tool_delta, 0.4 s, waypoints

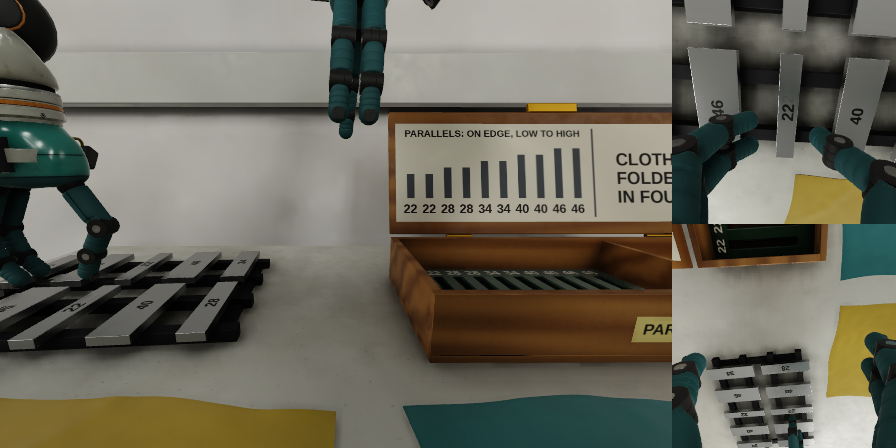R 13 -46 295, -7 100 1, 1 1 -100, 126, tips 0 -75 146, 12 74 147, -12 74 147. L -301 108 284, 0 100 1, 100 0 8, 42, tips 0 30 145, 12 -29 147, -12 -29 146. Base. Head 0 12. Camera 183, 0 21 98, 100 0 0

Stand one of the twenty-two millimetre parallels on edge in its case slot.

R491497523499507500500i500500500m500500500 L500500500500500500501t500500499i500500500m500500500 B500500500 E501500
